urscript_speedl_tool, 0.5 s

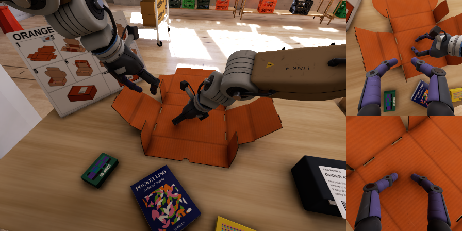R 32 426 426, -34 84 42, 78 0 62, 29, tips 0 -23 146, 0 23 147. L -76 271 384, 30 88 37, 91 -15 -39, 30, tips 0 23 146, 0 -23 147. Base. Head 9 44. Camera 445, 0 69 72, 100 0 0

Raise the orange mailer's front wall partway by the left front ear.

speedl(in_tool([0.000, 0.000, 0.000, 0.00, 0.00, 0.00]), a=5) # right
rq_move(159) # right
set_thumb([0.000, 0.000, 0.000]) # right
set_index([0.000, 0.000, 0.000]) # right
speedl(in_tool([-0.169, 0.028, 0.048, 0.41, -0.08, -0.35]), a=5) # left
rq_move(195) # left
set_thumb([0.000, 0.000, 0.000]) # left
set_index([0.000, 0.000, 0.000]) # left
set_base([0.000, 0.000, 0.000])
set_head([0.00, 0.00])
